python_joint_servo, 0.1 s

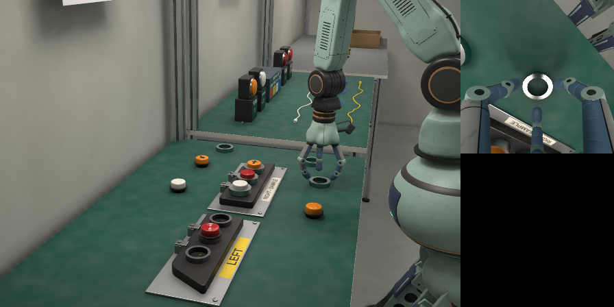R joints 20 27 141 21 6 -140, 268 -107 838, 0 0 -100, -16 99 0, 61, tips 0 -40 146, 33 19 146, -33 19 146. Torso joints 291. Base. Camera 160 1222 1368, 25 -91 -34, -96 -27 1
arm.servo_j([0.348, 0.471, 2.465, 0.372, 0.102, -2.450])
arm.gripper.move(0.061)
arm.move_thumb(0.000, -0.040, 0.146)
arm.move_index(0.033, 0.019, 0.146)
arm.move_middle(-0.033, 0.019, 0.146)
torso.move(0.291)
base.move(0.000, 0.000, 0.000)

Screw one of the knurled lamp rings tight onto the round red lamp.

arm.servo_j([0.345, 0.534, 2.456, 0.723, 0.053, -2.798])
arm.gripper.move(0.069)
arm.move_thumb(0.000, -0.042, 0.146)
arm.move_index(0.037, 0.021, 0.146)
arm.move_middle(-0.037, 0.022, 0.147)
